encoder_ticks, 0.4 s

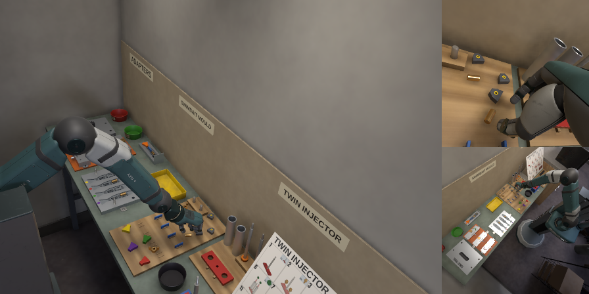R joints 103 44 104 -6 18, -54 -597 67, 17 -9 -98, -46 -89 0, 18, tips 15 24 125, 15 70 126, 7 44 74. Torso joints 628. Base. Camera -786 -78 1069, 63 -53 -57, -57 -81 12
3221,2551,3227,1979,2253,18,15,24,125,15,70,126,7,44,74,628,0,0,2048

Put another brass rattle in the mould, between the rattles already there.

3208,2585,3215,1957,2255,18,15,24,125,15,69,126,7,43,74,628,0,0,2048
